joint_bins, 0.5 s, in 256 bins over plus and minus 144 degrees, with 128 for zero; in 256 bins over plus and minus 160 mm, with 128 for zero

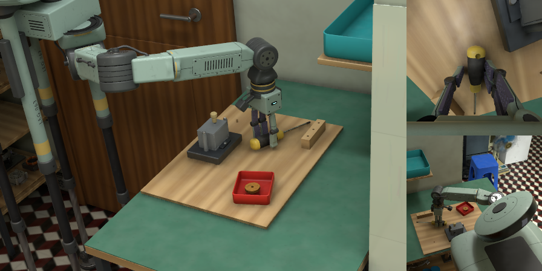R joints 40 107 -97 97 -74 82 170, 748 74 37, 0 0 -100, -90 43 0, 43. Torso joints 611. Base. Camera 1503 -1283 1008, -49 70 -52, 85 52 -11

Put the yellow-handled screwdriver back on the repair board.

128 131 132 126 132 133 127 170 129 128 128 128
